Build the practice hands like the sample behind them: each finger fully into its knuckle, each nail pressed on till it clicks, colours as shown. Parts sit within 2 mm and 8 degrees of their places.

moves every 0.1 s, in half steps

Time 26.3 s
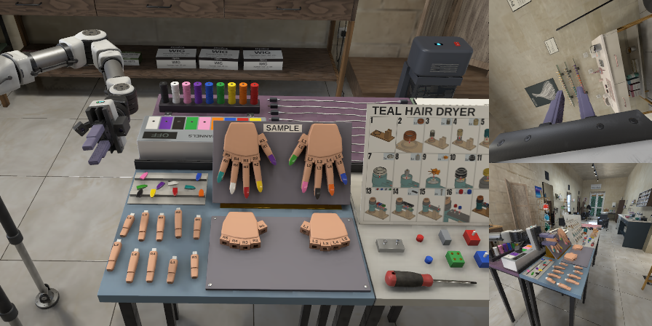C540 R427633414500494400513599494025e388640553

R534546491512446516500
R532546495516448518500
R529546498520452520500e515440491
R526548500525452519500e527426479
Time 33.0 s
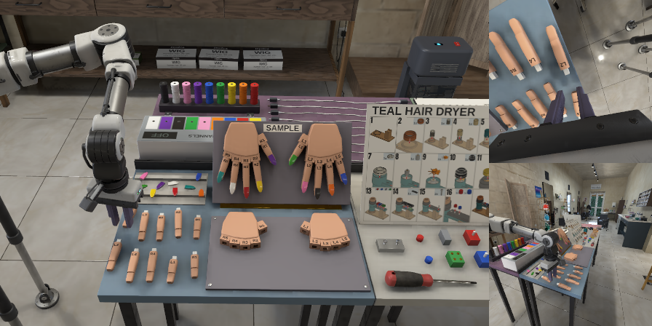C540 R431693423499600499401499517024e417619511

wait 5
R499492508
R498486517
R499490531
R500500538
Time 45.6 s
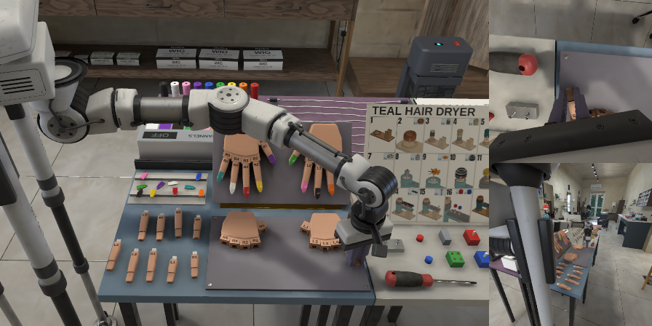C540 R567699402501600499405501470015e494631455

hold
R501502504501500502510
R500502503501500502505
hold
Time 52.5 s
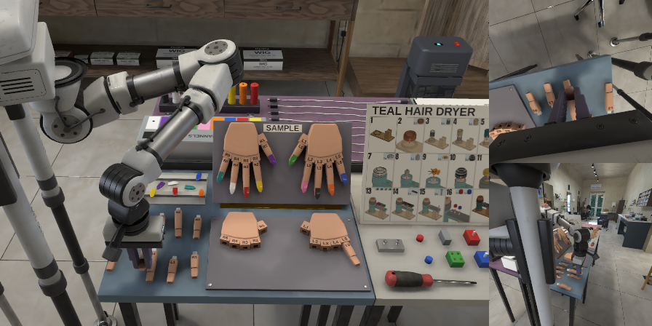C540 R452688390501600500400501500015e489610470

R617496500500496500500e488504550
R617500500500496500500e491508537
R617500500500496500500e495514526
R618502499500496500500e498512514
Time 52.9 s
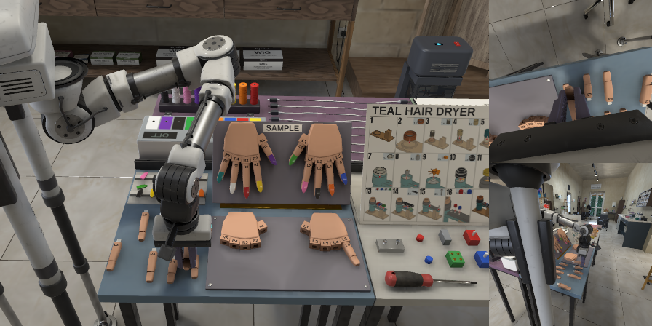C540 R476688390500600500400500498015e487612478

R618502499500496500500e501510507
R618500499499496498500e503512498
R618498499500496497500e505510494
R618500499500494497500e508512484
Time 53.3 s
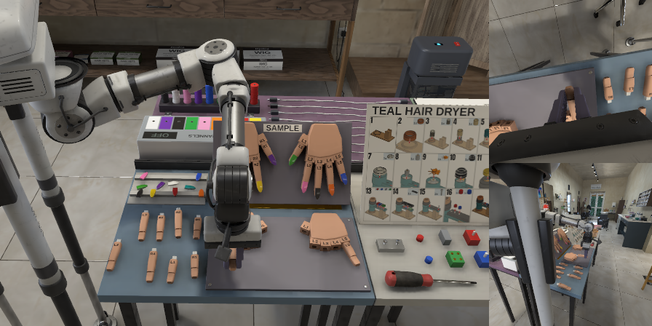C540 R500688390500600500400500495015e488615478

R618500499e510514477
R617500497499496498500e512516470
R617500497499496498500e513516465
R617500497500496500500e514518456
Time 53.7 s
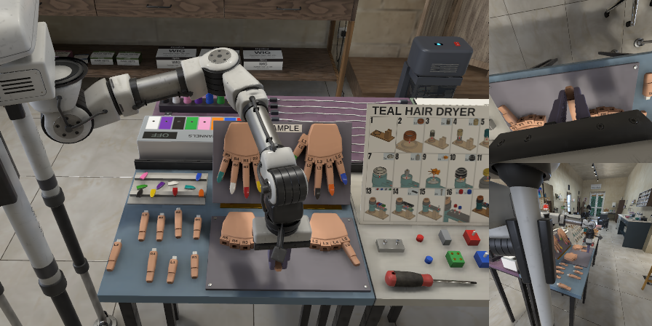C540 R524688390500600499400500491015e490618473

R617500497502496499500e513520449
R617500497500496497500e514522441
R614504497500496497500e513522432
R603512498e510522429
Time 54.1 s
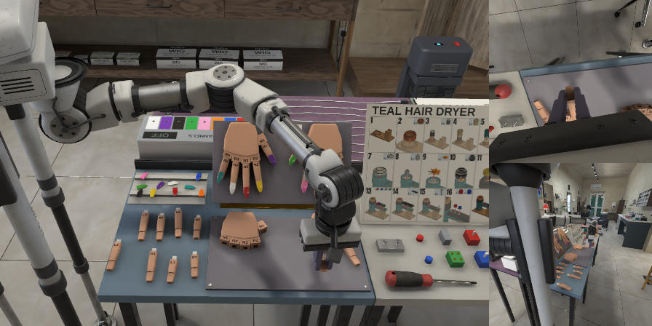C540 R548688390500600500401500489015e493622461

R583526496500498497500e509526430
R550538496
R522544498
R504536502
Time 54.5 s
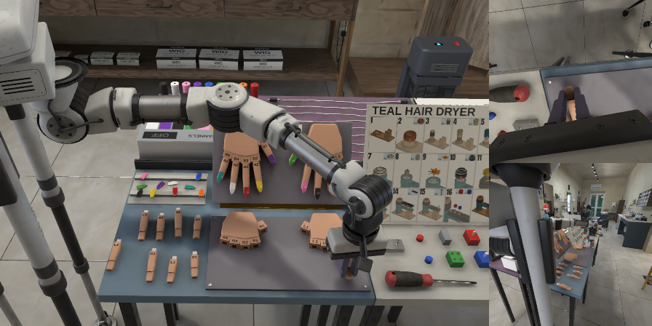C540 R560695390501600500401501488015e494628451

R501522504
R500510503
hold
hold
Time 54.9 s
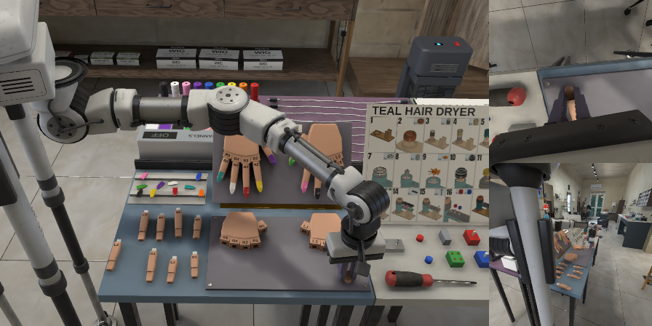C540 R560698391501600500401501488015e494630452

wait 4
R498500501
R497504502500502503500
R498504507
R497504510
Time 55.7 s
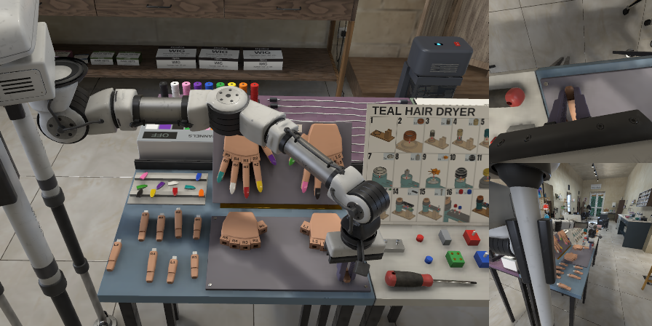C540 R560699391500600500401500489015e494630452

R499500511
R497500510
R497500510
R499500511
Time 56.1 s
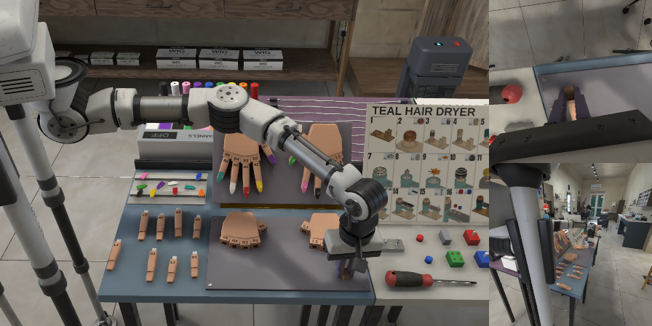C540 R559699393500600500401500489015e494630454

R499500511
R500500510
R499500508
R499500506
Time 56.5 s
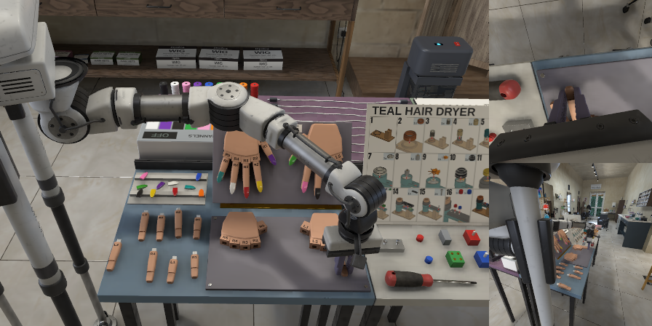C540 R559699395500600500401500489015e494630456

R499500506
hold
hold
R500500503500500500510
R500500500500500500505
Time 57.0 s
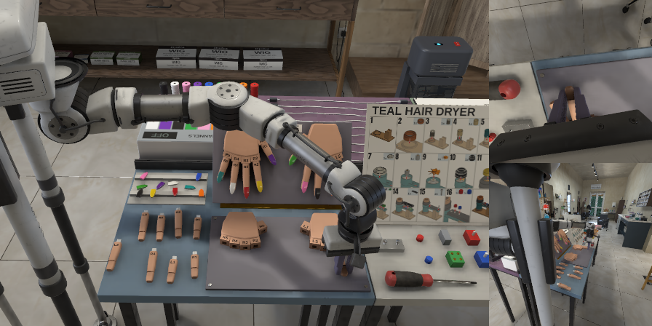C540 R559699395500600499401500489015e494630457

hold
hold
hold
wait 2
R500486500
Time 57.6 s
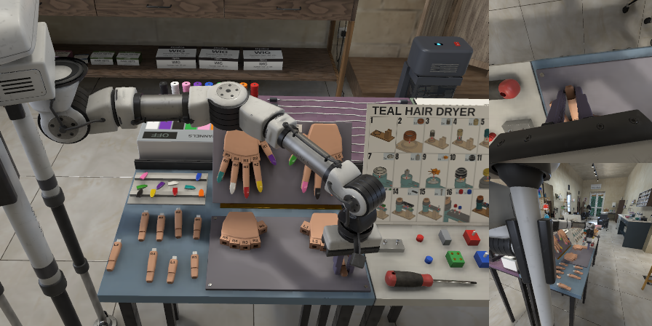C540 R559699396500600499401500489020e494630457

R498472501
R488454501e499470511
R472448499e494460525
R440454501e491460547
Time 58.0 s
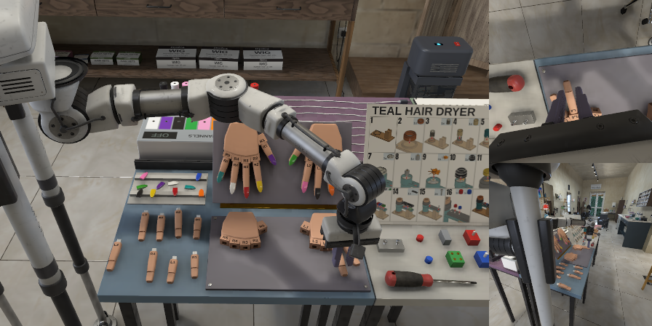C540 R557691396500600499401500489020e493625460

R410472502e488468563
R393488502e484474568
R390500502e484478558
R406508503
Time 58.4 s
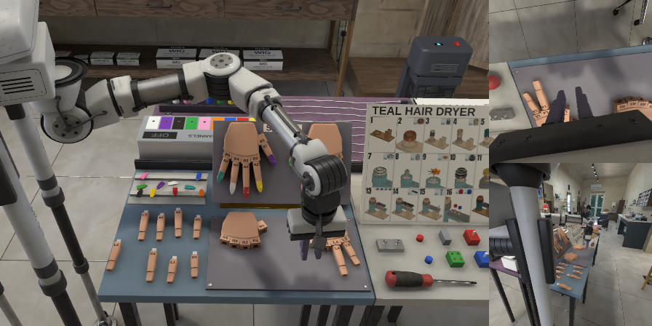C540 R537687396501600499401501489020e490619473

R427512501
R457514500
R480514500
R494510499501498502500
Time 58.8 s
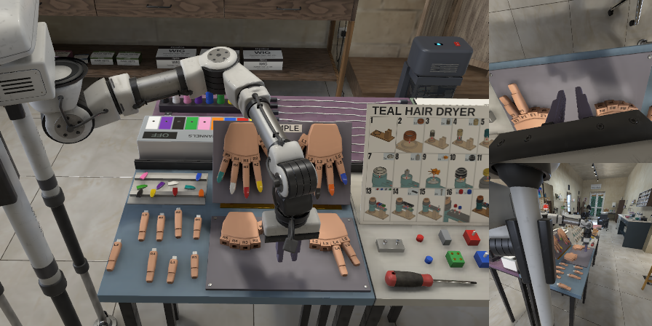C540 R527689396501600499401500489020e489619477

hold
hold
hold
B500503500
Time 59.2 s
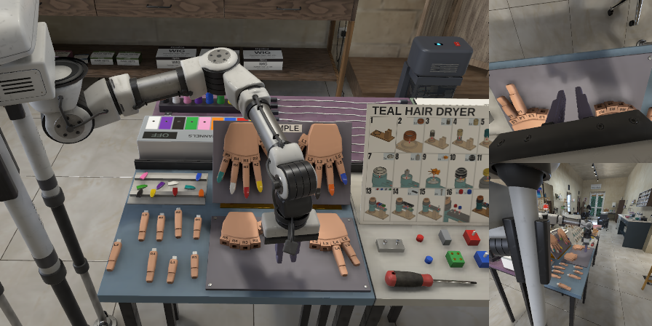C540 R526690396500600500401500488020e489619477

B500509500
B500518500
B500527500
B499534499
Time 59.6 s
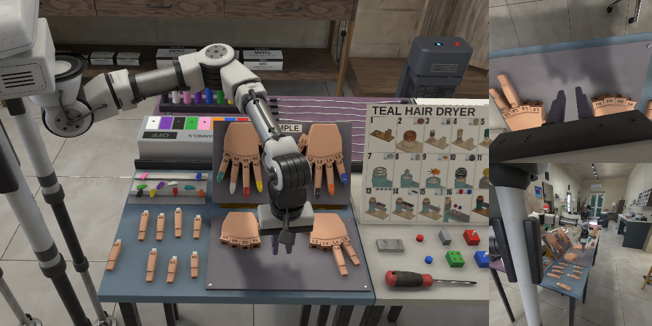C540 R524690404500600500401500488020e487619483

B499537499
B500537500
B500533500
R500500500 B500527500
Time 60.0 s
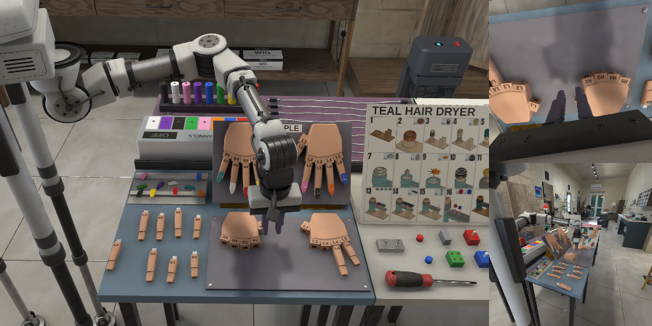C540 R519690417500600500401500488020e482619497

B500518499
B500508500
hold
hold
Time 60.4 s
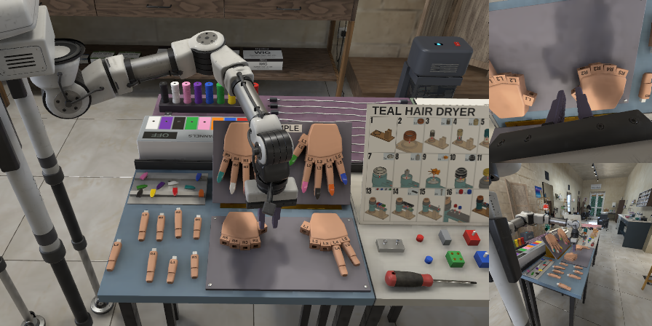C540 R518690420500600500401500488020e480619501

hold
hold
hold
hold
R487500500500500500505
